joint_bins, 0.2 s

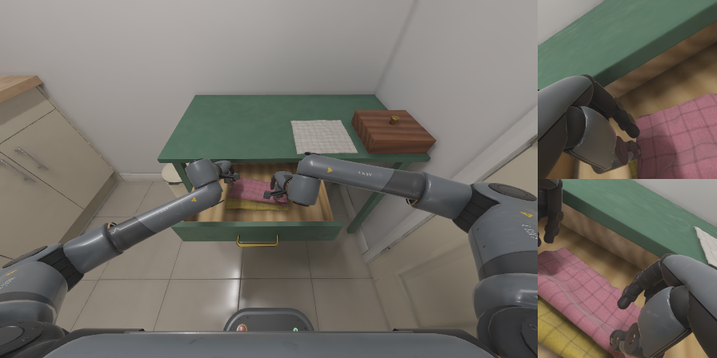R joints 55 54 -67 112 -149 58 -98, 534 -24 749, 12 23 -97, 99 5 13, 14, tips 17 25 123, 25 67 125, 6 44 75, -13 40 67. L joints 28 51 -49 111 18 -60 70, 597 149 739, 10 -14 -98, -99 -5 -10, 0, tips 16 -36 123, 24 -56 125, 6 -44 75, -13 -40 67. Torso joints 532. Base. Head 0 49. Camera 128 0 1285, 66 0 -75, 0 -100 0

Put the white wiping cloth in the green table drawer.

129 129 128 128 130 127 127 40 128 127 128 128 130 128 128 128 128 128 128 128 128 128 129 129 129 126 128 0 128 129 128 128 127 128 128 128 128 128 128 128 128 128 128 128 128 128
